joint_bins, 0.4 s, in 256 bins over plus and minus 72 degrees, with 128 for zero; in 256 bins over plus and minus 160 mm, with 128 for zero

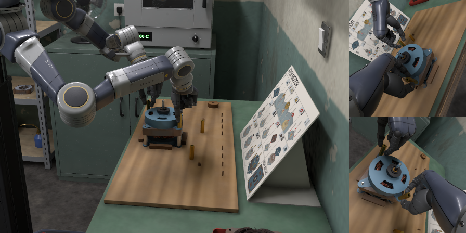R joints 24 60 -60 68 79 -80 -53, 545 -54 123, 0 -1 -100, 10 99 -1, 7, tips 15 31 124, 16 63 125, 7 43 68, -10 40 61, -22 39 56. L joints 44 51 -86 115 38 -76 27, 431 51 124, 0 0 -100, -81 58 0, 6, tips 17 -32 123, 15 -63 125, 7 -44 66, -10 -41 58, -22 -41 53. Torso joints 645. Base. Camera 635 -1277 643, -8 92 -39, 100 9 2

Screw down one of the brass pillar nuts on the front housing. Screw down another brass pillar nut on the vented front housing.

100 147 129 76 145 92 47 6 128 131 128 128 125 129 128 128 131 128 127 131 129 128 131 93 119 139 125 84 76 202 5 127 126 128 129 130 128 127 128 134 128 129 133 129 129 132 128 128 128 128
